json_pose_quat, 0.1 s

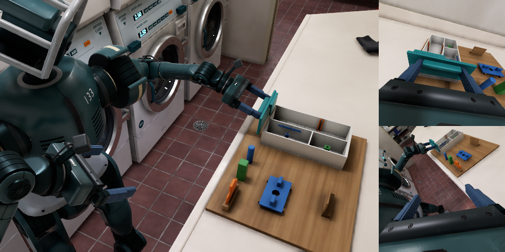R 345 -62 1306, 5 81 -59, 97 -18 -16, 110. L 379 505 1148, 92 22 -31, 23 -97 -1, 89. Base. Camera 750 -328 1823, -47 59 -65, 78 63 1
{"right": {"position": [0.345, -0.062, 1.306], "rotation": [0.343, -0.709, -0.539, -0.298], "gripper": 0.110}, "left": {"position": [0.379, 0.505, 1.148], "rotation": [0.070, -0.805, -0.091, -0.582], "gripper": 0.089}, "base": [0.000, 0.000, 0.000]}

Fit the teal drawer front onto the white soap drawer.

{"right": {"position": [0.344, -0.062, 1.306]}, "left": {"position": [0.384, 0.506, 1.144], "rotation": [0.070, -0.804, -0.091, -0.583], "gripper": 0.079}}
